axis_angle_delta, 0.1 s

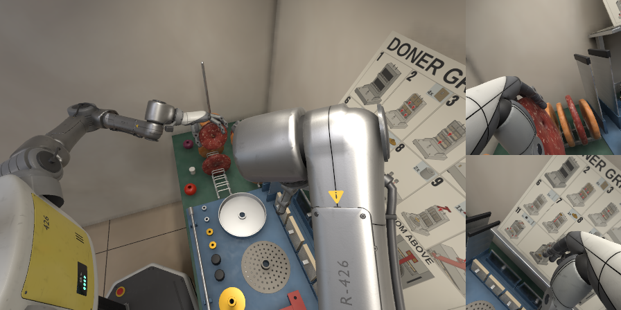R 620 -170 511, 0 0 -100, 100 0 0, 104, tips 9 -10 133, 25 112 135, 7 113 135, -11 113 131. L 608 308 270, 33 -30 -89, -94 0 -35, 103, tips 8 13 131, 24 -94 136, 7 -118 134, -11 -99 131. Base. Camera 400 -318 899, 28 60 -75, 88 -46 -4

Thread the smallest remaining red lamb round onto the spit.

right position: 0.0 0.0 0.0; rotation: -0.12 0.99 -0.11 0.1; thumb: 0.0 0.0 0.0; middle: 0.0 0.0 0.0; ring: 0.0 0.0 0.0
left position: 0.8 2.1 3.5; rotation: -0.92 -0.12 0.37 8.8; gripper: 8.4; thumb: -0.3 -1.7 0.3; index: 0.0 0.8 0.0; middle: 0.0 1.4 0.1; ring: 0.0 0.0 0.0
base: 0.0 0.0 0.0
